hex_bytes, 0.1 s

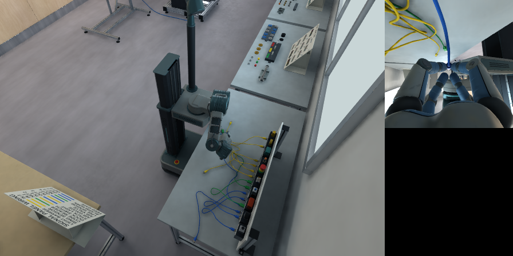R 183 1253 852, 7 62 78, -66 -56 50, 16, tips 0 -19 157, 20 0 157, 0 16 155, -15 0 155. Base. Camera 1385, -1 81 59, 100 1 0

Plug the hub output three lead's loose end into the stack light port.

79C7E2783883784886FFF800800800800800800800800800800800800800800800
